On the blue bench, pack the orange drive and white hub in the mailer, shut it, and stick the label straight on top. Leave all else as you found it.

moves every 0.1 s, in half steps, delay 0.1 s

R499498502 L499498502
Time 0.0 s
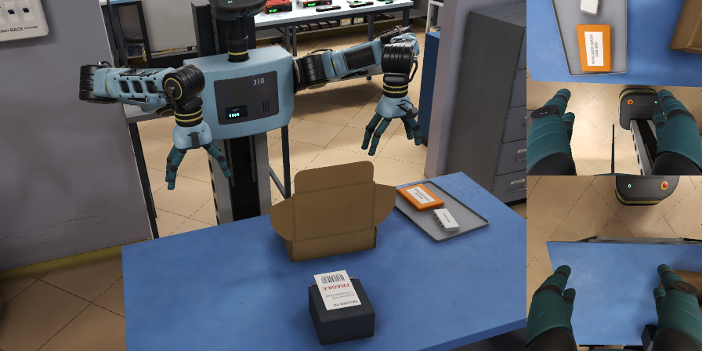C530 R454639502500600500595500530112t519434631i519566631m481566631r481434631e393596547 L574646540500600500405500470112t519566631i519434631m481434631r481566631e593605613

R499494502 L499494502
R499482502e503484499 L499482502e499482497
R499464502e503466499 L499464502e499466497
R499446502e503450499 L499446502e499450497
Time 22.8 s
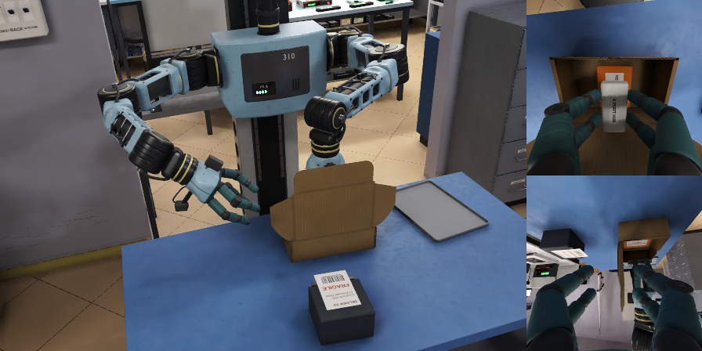C530 R484638467579561503497500600053t519465631i519535631m481535631r481465631e408606535 L526658490500600500599500517030t519523630i519477631m481477630r481523630e572599552

L502552507
L502564505
L500566504
L500560504
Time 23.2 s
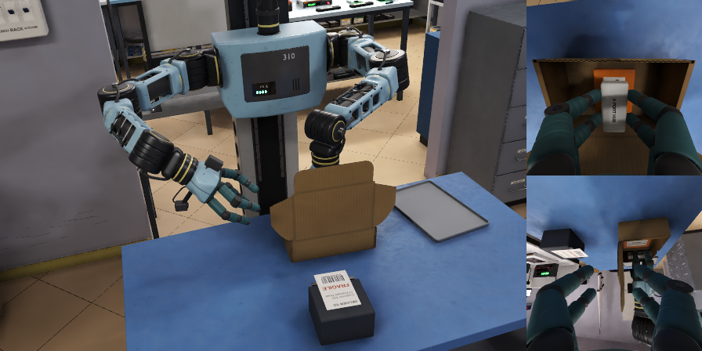C530 R484638466579561503497500600053t519465631i519535631m481535631r481465631e408606535 L526668491500600500599500517030t519523630i519477631m481477630r481523630e572604552

L501544503
L503532503
hold
L501508503
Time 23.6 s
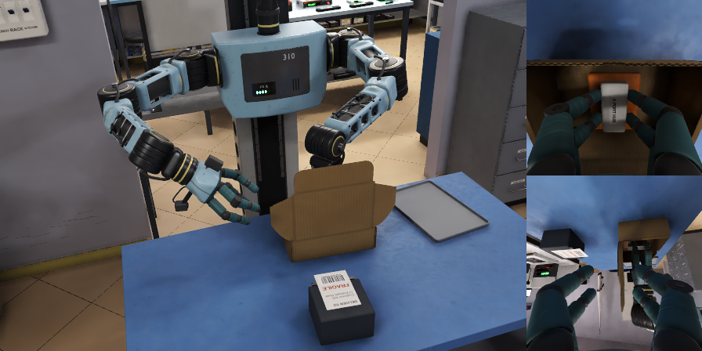C530 R484638466579561503497500600053t519465631i519535631m481535631r481465631e408606535 L526674491500600500599500517030t519523630i519477631m481477630r481523630e572607552

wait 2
Lt500491498i500516495
hold
Lt500495499i500508498m500508498r500492498
Lt500499500i500499500m500499500r500499500
Lt500502500i500498500m500498500r500502500
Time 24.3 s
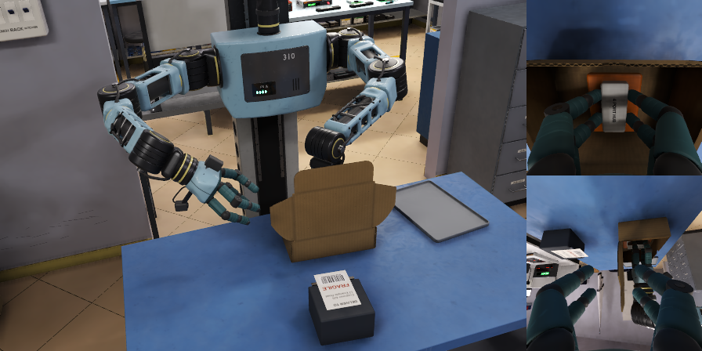C530 R484638466579561503497500600053t519465631i519535631m481535631r481465631e408606535 L526675491500600500599500517030t519523631i519477631m481477630r481523631e572607552

Lt500504500i500496500m500496500r500504500
Lr500504500
Li500497500
Lt500502500m500498500r500502500
Li500498500r500502500
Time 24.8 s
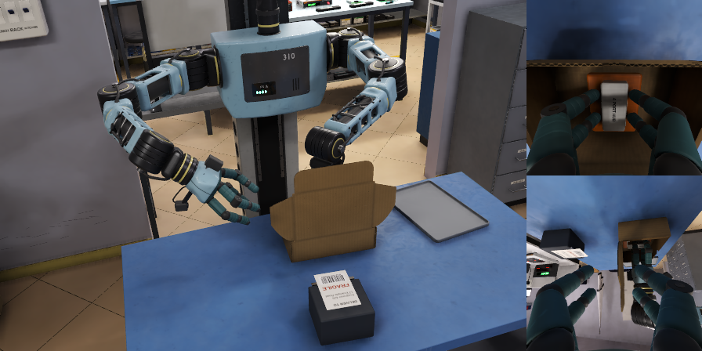C530 R484638467579561503497500600053t519465631i519535631m481535631r481465631e408606535 L526675491500600500599500517040t519528631i519472631m481472631r481528631e572607552

L501486503
L501464503t500501500
L503432503m500499500e502462501
L507404505497502501500
L524396511492514505500
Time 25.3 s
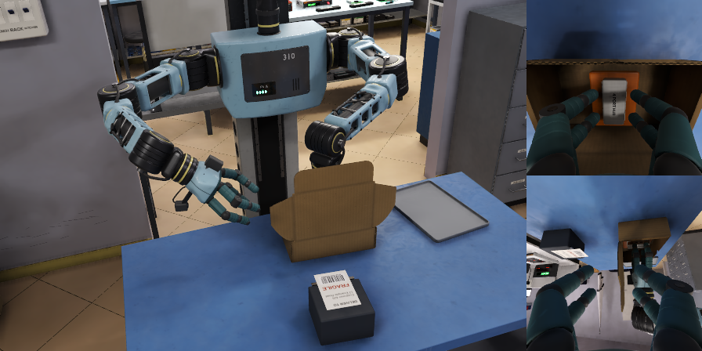C530 R484638466579561503497500600053t519465631i519535631m481535631r481465631e408605535 L526668491500600500599500517042t519529631i519471631m481471631r481529631e573602552

L547410518480532514500
L572438526469548518500
L585462529463558522500
L588478532463562524500
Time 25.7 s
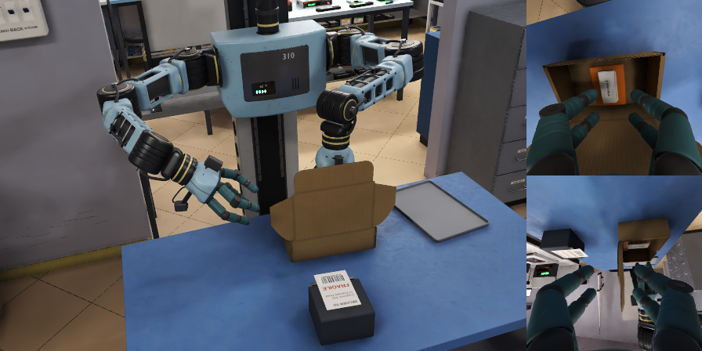C530 R484638466579561503497500600053t519465631i519535631m481535631r481465631e408605535 L534654493491599488600508498042t519529631i519471631m481471631r481529631e592597560

L588486532463562524500e625522593
L587488530461562523500
L587488530461560523500
L589488526461560523500
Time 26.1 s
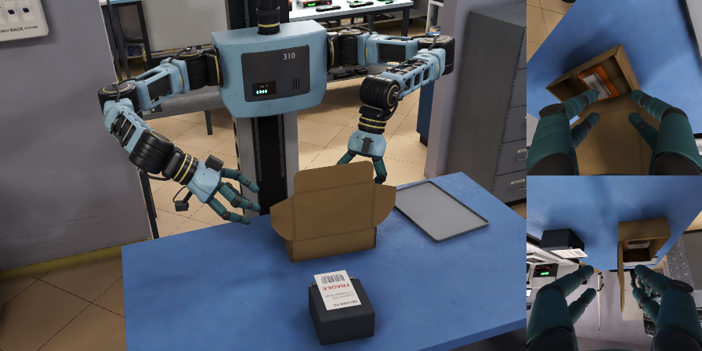C530 R484638467579561503497500600053t519465631i519535631m481535631r481465631e408606535 L548651498470592473590517459042t519529631i519471631m481471631r481529631e613602577

L587486519462560522500
L584480500462562522500
L578472477461562523500
L569464450461560523500
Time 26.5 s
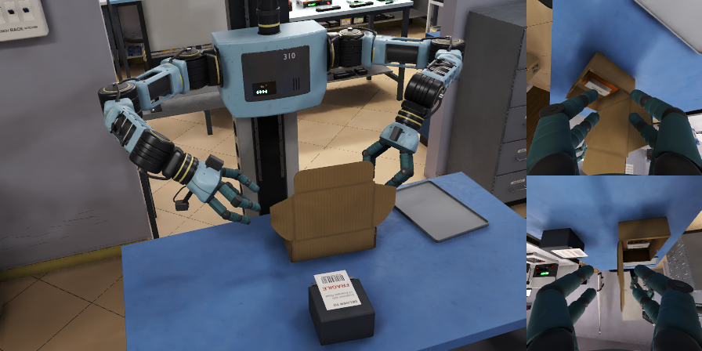C530 R484638467579561503497500600053t519465631i519535631m481535631r481465631e408606535 L562648500448579468567515427042t519529631i519471631m481471631r481529631e620608588

L559456426463556522500
L546454419467548517500
L533460427473538513500
L520472450481526510500
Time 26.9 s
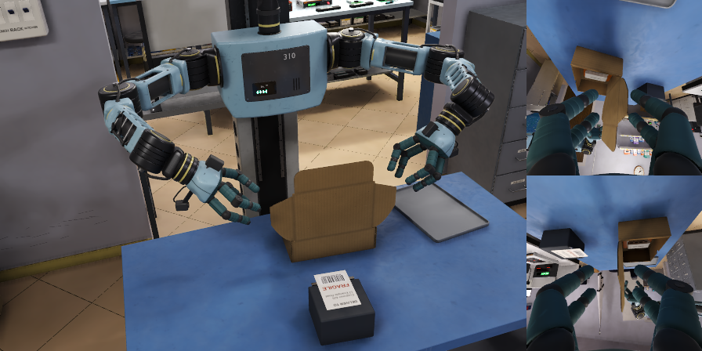C530 R484638467579561503497500600053t519465631i519535631m481535631r481465631e408606535 L571641490431567473542506409042t519529631i519471631m481471631r481529631e616611581

L508484475
hold
L498496499
hold
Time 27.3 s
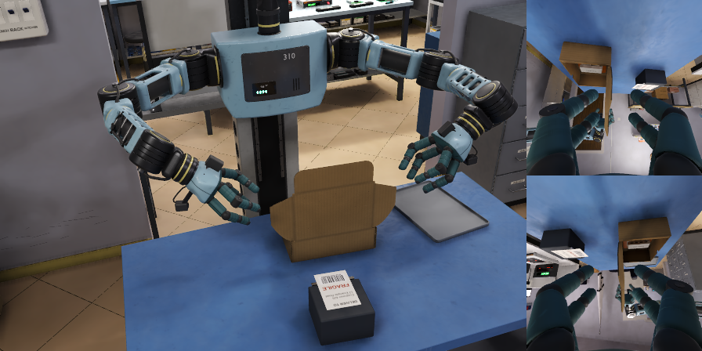C530 R484638467579561503497500600053t519465631i519535631m481535631r481465631e408606535 L574638483425561476531501405042t519529631i519471631m481471631r481529631e609611573

hold
hold
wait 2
L497500503e498494499
hold
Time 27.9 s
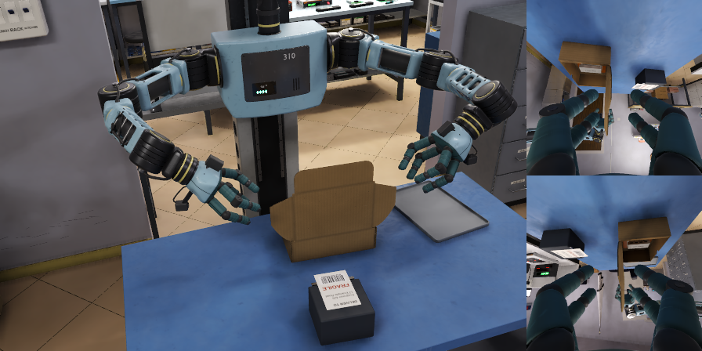C530 R484638467579561503497500600053t519465631i519535631m481535631r481465631e408606535 L574638483425562476531500405042t519529631i519471631m481471631r481529631e609611573

hold
L499498504
hold
hold
R512508507500496500500t500512500i500488500m500488500r500512500 L487508501500504500500t500489500i500511500m500511500r500489500
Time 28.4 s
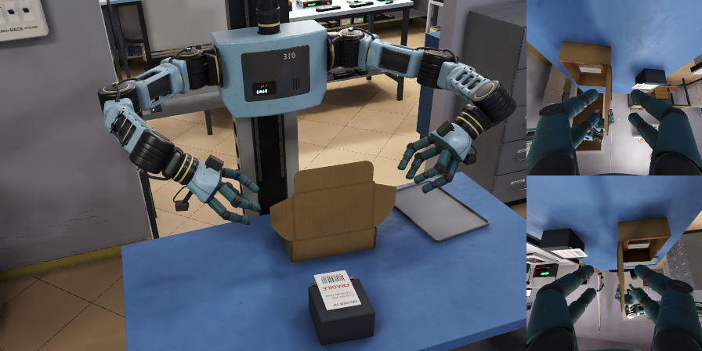C530 R484638467579561503497500600053t519465631i519535631m481535631r481465631e408605535 L573638483425562476531500405042t519529631i519471631m481471631r481529631e610610573

R526518510500494500500e519518490 L473520498500508500500t500497500i500504500m500504500r500496500
R538528513500492500500t500512500i500488500m500488500r500512500e525524486 L461530496t500497500i500503500r500497500
R545532511t500503500i500495499m500495499r500505499 L455534493500506500500t500496500i500504500m500504500r500496500
R547534512500496500500t500513496i500480493m500480493r500520493 L453534495t500496500
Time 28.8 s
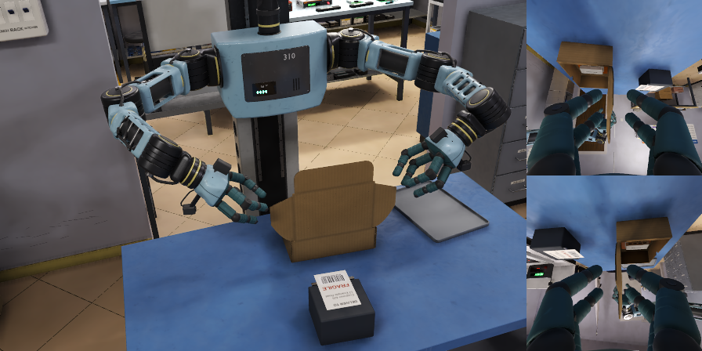C530 R489642468579561506493500600029t519478631i519523631m481523631r481477631e410608533 L568642482424562479528501404031t519523631i519477631m481476631r481523631e607612571

R545534511t500503500i500494499m500494499r500506499 L455534495498504499500t500496500
R539530511500498500500t500514495i500479492m500479492r500521492 L458530497t500499500i500501500m500501500r500499500
R531524508t500497502i500505503m500505503r500495503 L467524498t500495499i500507498m500506498r500493498
R521514506t500507498i500490497m500490497r500510497 L478514500t500498500i500502500m500502500r500498500
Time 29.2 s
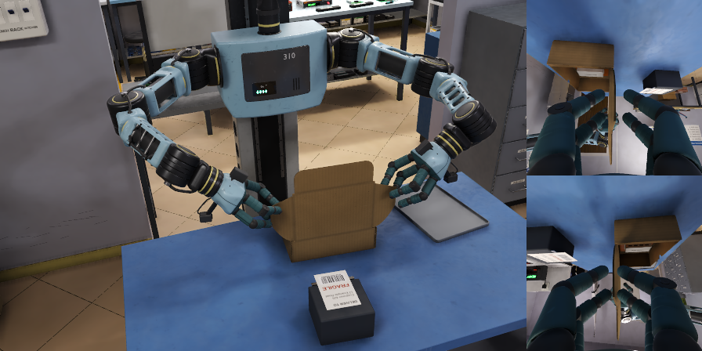C530 R496648469579561507491500600003t519488628i519508627m481508627r481492627e414611532 L561648481424562480526500403022t519519631i519481631m481480630r481519631e605615569

R511506504t500494503i500510505m500511505r500489505 Lt500497499i500505499m500505499r500495499
Ri500508503m500508503r500492503 L497500501t500501501i500498501m500498501r500502501
Rm500510503r500490503 Li500499501m500499501r500501501
Rr500496501 Li500498501r500502501
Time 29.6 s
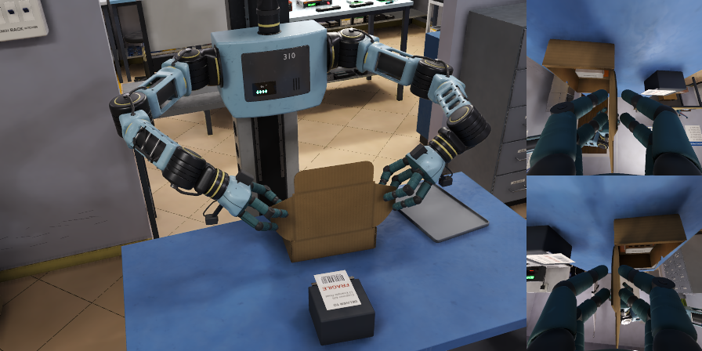C530 R498648470579561507492500600017t519483631i519516631m481517631r481483631e414611532 L560648481424562480526500403019t519518631i519483631m481482630r481517631e605615569

Rm500502500
R499498504500498500500t500505500i500495500m500495500r500505500 L500498504500502500500t500495500i500505500m500504500r500495500
R498498506500494500500i500495500m500495500 L500498506500506500500t500494500r500495500
R500498506t500505500i500495500m500495500r500505500 Lt500494500i500505500m500505500r500495500
R500500506500500500500t500505500i500495500m500495500r500505500e502512501 L498498506500500500500t500494500i500505500m500504500r500495500
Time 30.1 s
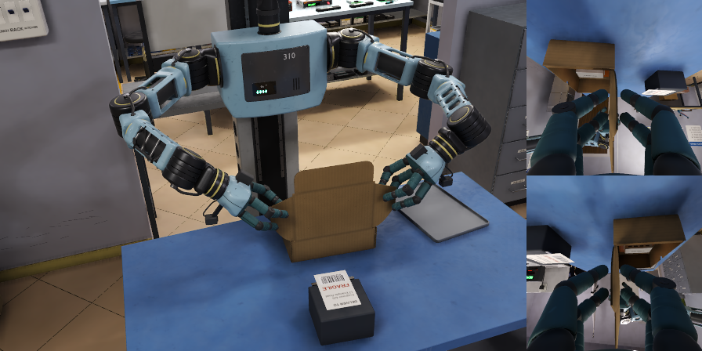C530 R497648470578561508490500599011t519487631i519514631m481515631r481486631e415612531 L560648481424562481524500403012t519514631i519486631m481485631r481514631e604615568

R500500506498508499500t500505500i500495500m500495500r500505500 L497498507500492500500t500494500i500505500m500504500r500495500
R499498508498512499500t500505500i500495500m500495500r500505500 L498500510500486500500t500494500i500505500m500504500r500495500
R498498510497520501500t500499500i500495500m500495500r500505500 L498500512500480500500t500499499i500505500m500504500r500495500
R499498514497528501500i500495500m500499500r500505500 L496500516497472501500t500501499i500505500m500504500r500495500e540498541
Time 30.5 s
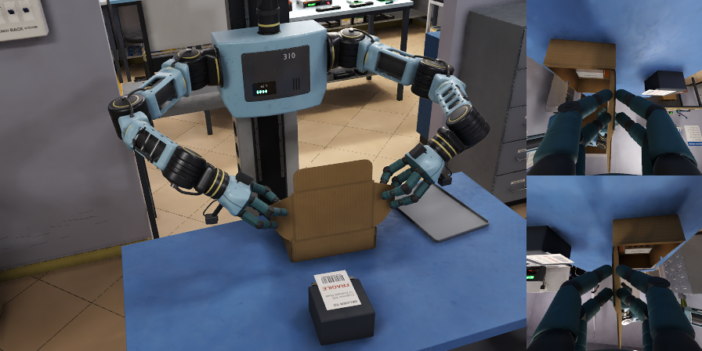C530 R497649470579561505494500600001t519491631i519508631m481510631r481491631e412613533 L559648482425562477529500404001t519508632i519491631m481489631r481509631e607616572

R501500520498540499500t500504498i500496498m500496498r500504498 L493500519497460501500t500496498i500502499m500502499r500498499
R501500526496552499500t500510496i500492495m500491495r500508495 L491500524496448500500t500490497i500506497m500507497r500493497
R503500531496562499500t500514494i500487492m500485492r500513492 L487500527496438500500t500486495i500511494m500513494r500488493
R505500532494568498500m500484493 L485500528494432500500t500487494i500513493m500515493r500487493
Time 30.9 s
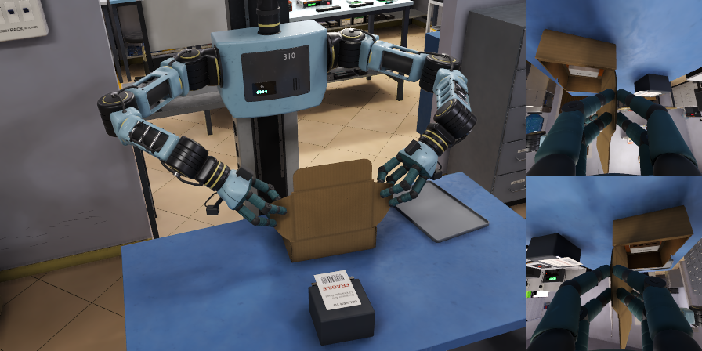C530 R497649473577562484519502598000t518491631i519505630m481509631r481494630e402610539 L559649484433562459551498414000t518508631i519493631m481490631r481505630e616614583

R509500533495570496500m500485493r500511495 L480502529495430502500
R512502535496570494500e487472512 L477502527494430504500i500513493r500489494e515478527
R517502533497570492500 L473502526493432506500t500488495m500515493e506490513
R521500529495572492500 L471502521493430506500e495506492
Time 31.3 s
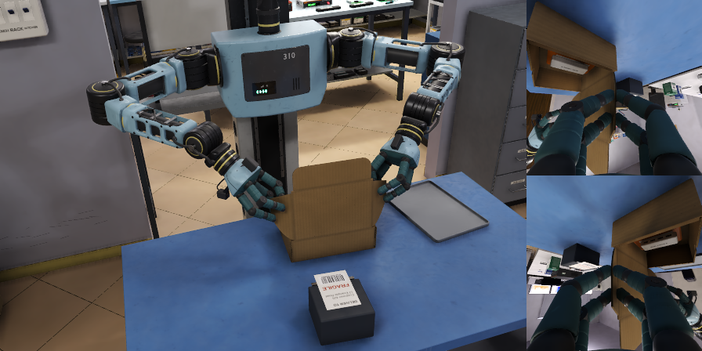C530 R498649478565560453556505583000t518491631i519505630m481508630r481495630e398606542 L556649488455560434581496442000t518507631i519494630m481491630r481504630e621610590

R523500524493576491500 L470500516492426505500
R524498520491576490500 L470500512489424506500
R526498516491574490500m500488494r500513493 L471500508489426506500
R524500516491568490500 L471500508487430506500i500515493m500512495
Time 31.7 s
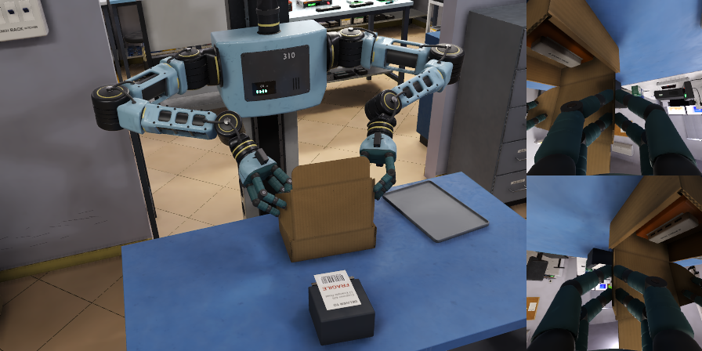C530 R501650481542555428585504552000t519492631i519505630m481507630r481494630e406611536 L552650490485556418598497480000t518506631i519493631m481492630r481506630e617615584

R524502516489564489500 L474502507485436505500
R519504516487556490500 L476504508483444504500
R517504517484546492500e584526471 L479506509481454504500
R512508518479536492500 L482508512478466502500e456530464
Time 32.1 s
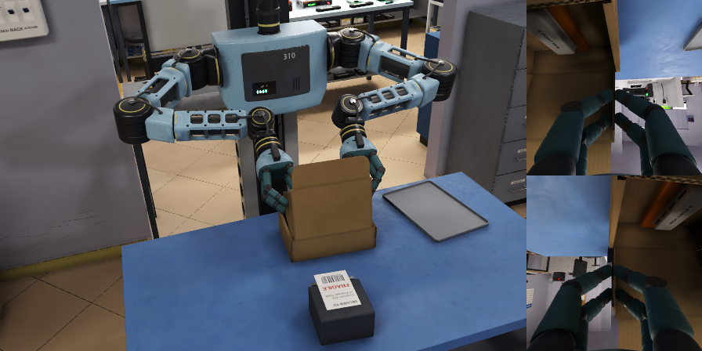C530 R504651483517549414598500520000t519492630i519505630m481507630r481493630e420617530 L549650491513549414599500515000t518506631i519493631m481493630r481507630e608621573

R508512518476524491500 L488512515474476501500e466526476
R504514519471514491500 L492514516471486497500
R499516519470506495500 L495518519467492496500
R496520520467502496500 L496520520466498493500
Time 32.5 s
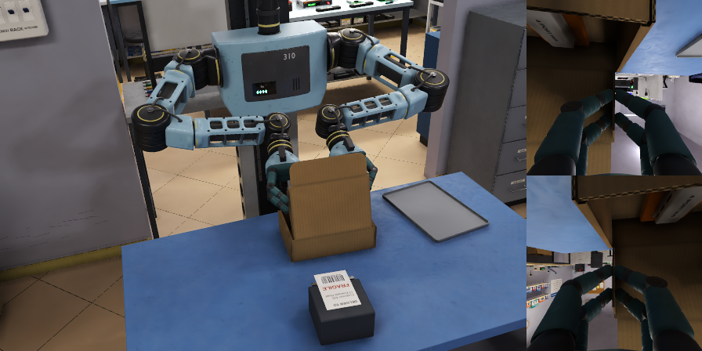C530 R505652486508535407600496507000t519492630i519506630m481507630r481493630e426621529 L547652493525536410596504528000t518506631i519493631m481493630r481507630e604626571

R495522519465498497500 L497522518467502491500
R495522518467496498500 L498522516468504490500
R496520516468496498500 L501522515469504490500
R495518513472496500500 L501520513473504492500
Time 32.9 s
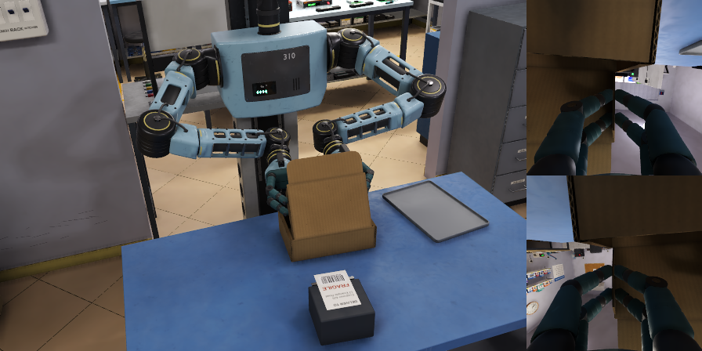C530 R505655488510517402599494509000t519492630i519506630m481507630r481493630e427625530 L546655496524517405597505526000t518506631i519493631m481493630r481507630e604630573

R496516509476496501500 L500518511478504491500
R495514507481496504500 L501514509484504492500
R496510505486496503500e504502500 L502510507490504494500
L502506505493502495500
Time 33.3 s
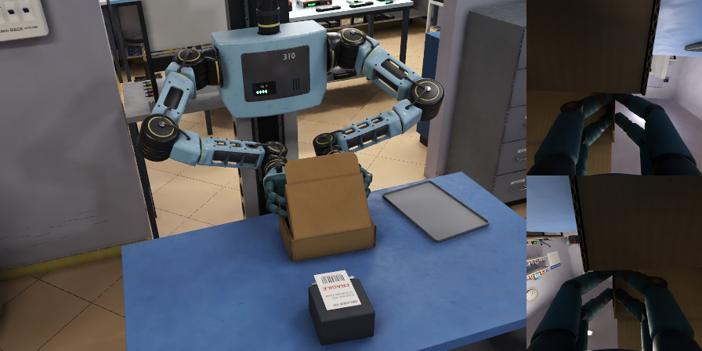C530 R504657490513504401599496513000t519492630i519506630m481507630r481493630e427627530 L546657498522504403597505522000t518506631i519493631m481493630r481507630e604632574

R499502502 L501502503
hold
hold
R498500499500498504500 L502500501501502496500t500493497i500510495m500508496r500491496
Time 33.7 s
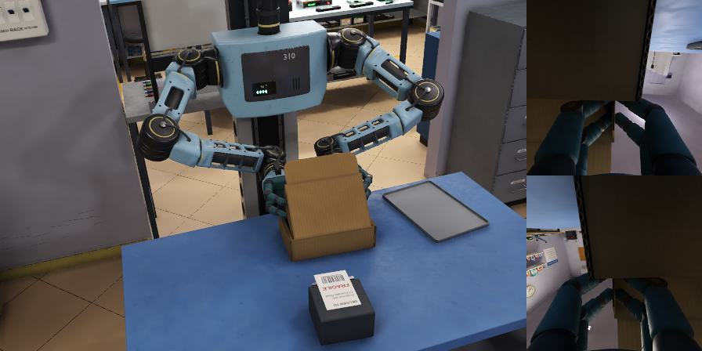C530 R504658490514502401599496514000t519492630i519506630m481507630r481493630e428627530 L546658498521502402598504521000t518506631i519493631m481493630r481507630e604633574

R496500500500496506500 L503500503500504494500t500498499i500503499m500502499r500498499
R496500500499494508500 L503500503501506492500t500502500i500498500m500498500r500502500
R496500500499494508500 L504500506502506494500t500504500i500496500m500496500r500503500
R496500499498496506500 L502494511508498501500t500507500i500493500m500493500r500506500
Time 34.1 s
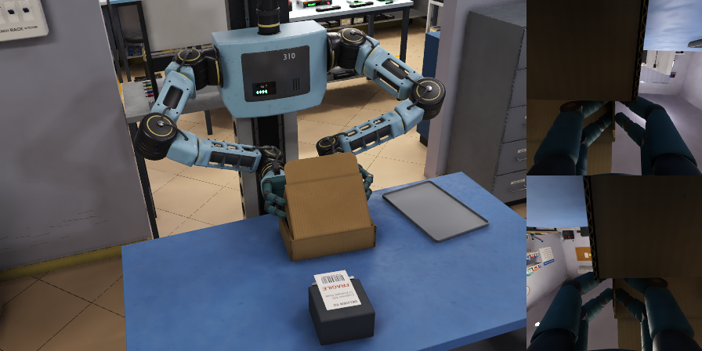C530 R503658490518502402598499518000t519492630i519506630m481507630r481493630e426626530 L547658498518502402598501518002t519509631i519491631m481491631r481510631e605631576

R498500499499498504500 L498488521515490510500t500510499i500492500m500492500r500510500
L493480529522484519500t500508499r500508500e491496490
L491478535527480523500t500504499r500504500e488496487
L481474533529488513500t500500501
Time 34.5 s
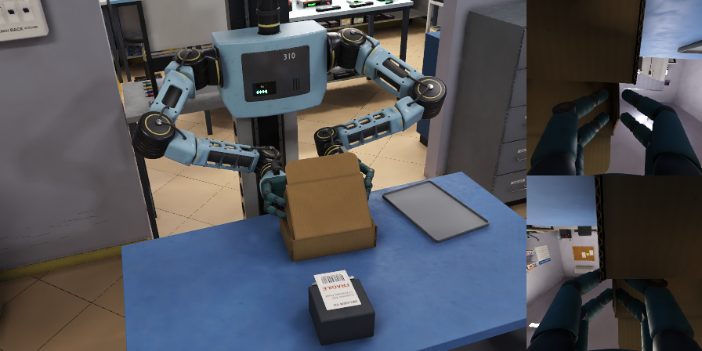C530 R503658490519502402598501519000t519493630i519506630m481507630r481493630e425625530 L546656503524515404597507525019t519519631i519484631m481484631r481518631e605631575

L471474532528500500500t500498500r500499500
L457474522523518479500
L446476513519536462500t500499500
L440476507516546453500
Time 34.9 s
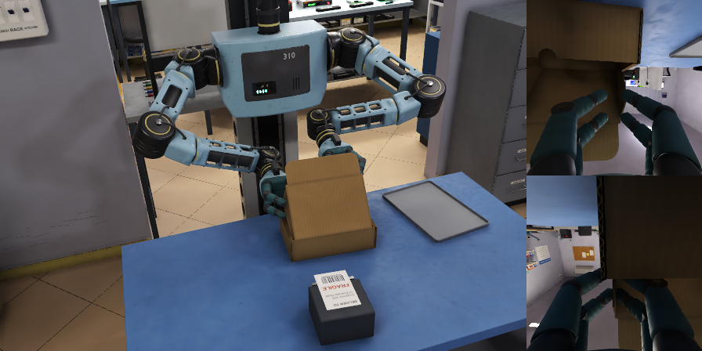C530 R503658490519502402598501519000t519493630i519506630m481507630r481493630e425625530 L540652507519527406598497519018t519517631i519483631m481483631r481517631e604628572

L436478505516552448500
L437478503514554447500
L437476503514554447500e501436481
L438472504517554446500
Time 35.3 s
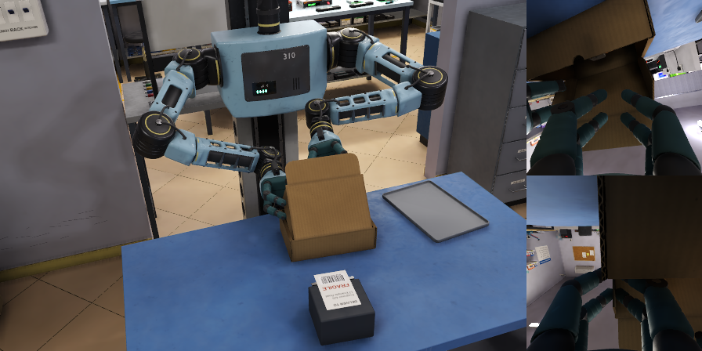C530 R503658490519502402598501519000t519493630i519506630m481507630r481493630e425625530 L530649507502532405595470491018t519517631i519483631m481483631r481517631e604622570

L441464507518554447500
L450446513525552447500
L460426521530550450500
L474402528538546451500
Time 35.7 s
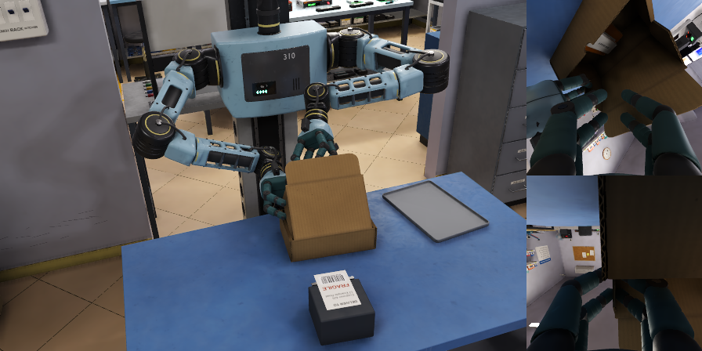C530 R503658490518502402598501519000t519493630i519506630m481507630r481493630e425625530 L519641508484548414570444456018t519517631i519483631m481483631r481517631e603605566

L485386533545540451500
L495392513542532448500
L501416486535526443500
L506458445522518438500
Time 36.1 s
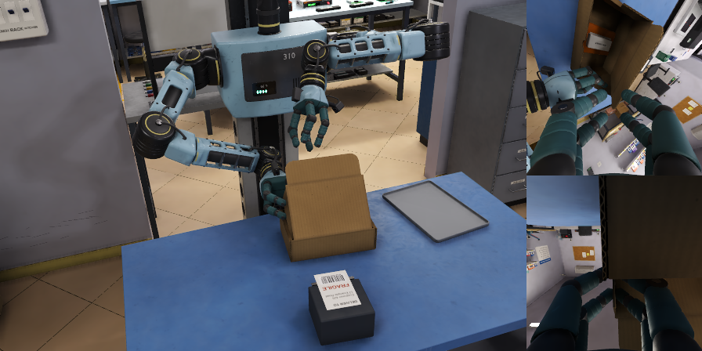C530 R503658490518502402598501518000t519493630i519506630m481507630r481493630e425625530 L518624511487571431541440431018t519517631i519483631m481483631r481517631e599587567

L510496414511510438500
L512516408501504447500
R499498502 L513522423497502458500
L509524461495502474500
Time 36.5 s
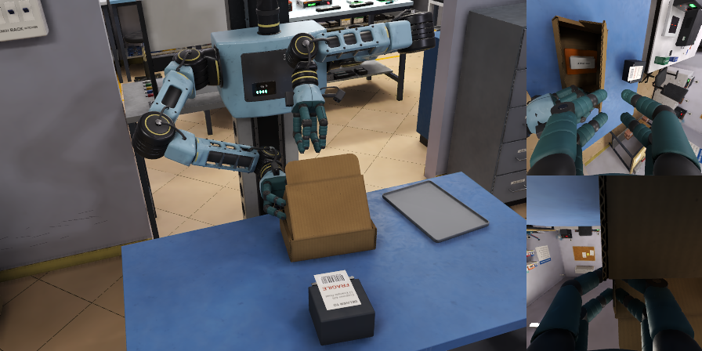C530 R503658490518502402598501518000t519493630i519506630m481507630r481493630e425625530 L520625497507576435517435426018t519517631i519483631m481483631r481517631e587582561

L504528491497500486500
L501532513e495504496
L498532523
L497536525
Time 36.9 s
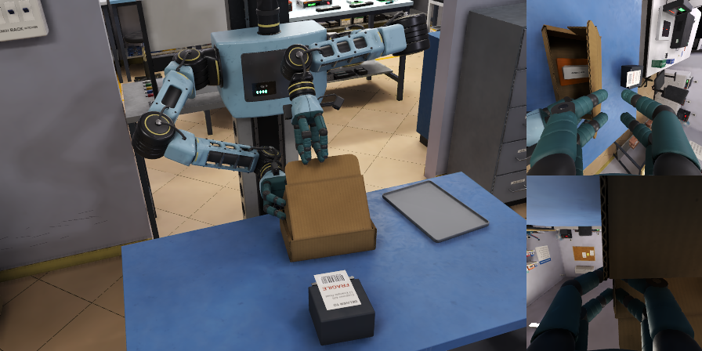C530 R503658490518502402598501519000t519493630i519506630m481507630r481494630e425625530 L520629497512574434513433427016t519517631i519485630m481484630r481517631e585583560

L498540523m500498501
L498544516i500496501m500497502
L500544511i500495502m500496502
L500540504i500494502m500495502
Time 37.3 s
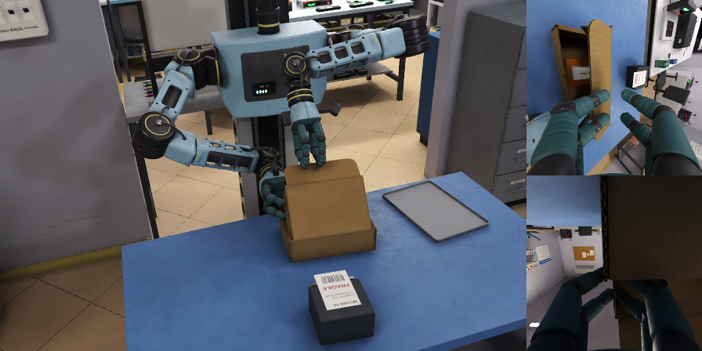C530 R503658490519502402598501519000t519493630i519506630m481507630r481494630e425625530 L520635499512575435513433426015t519517631i519486630m481486630r481517631e585585559

L503534499m500495502
L501532496i500493502m500494502
L502528494m500493502
L503522493i500493502
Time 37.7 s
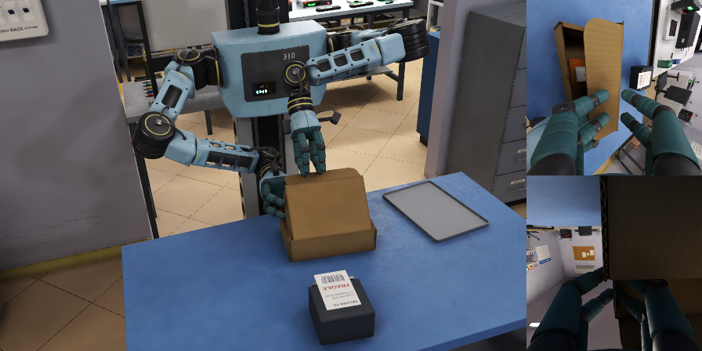C530 R503658490519502402598501519000t519493630i519506630m481507630r481494630e425625530 L520640499512575434513433426016t519517631i519485630m481486630r481517631e585587559

Li500493502m500492502
L502500501i500493502m500492503
L501484509502500501500
L496470516520502510500i500494502
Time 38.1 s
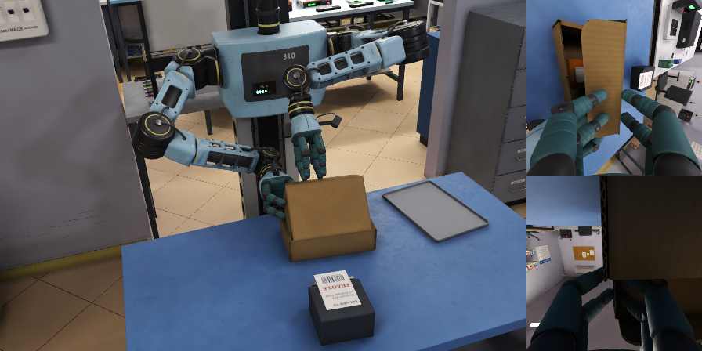C530 R503658490519502402598501519000t519493630i519506630m481507630r481494630e425625530 L520640499512575434513433426018t519517631i519483631m481484631r481517631e585587558

L489466522540506520500m500493502
L486482525559510529500
L485502528564514535500i500497501
L489510522549510530500i500498501m500502499
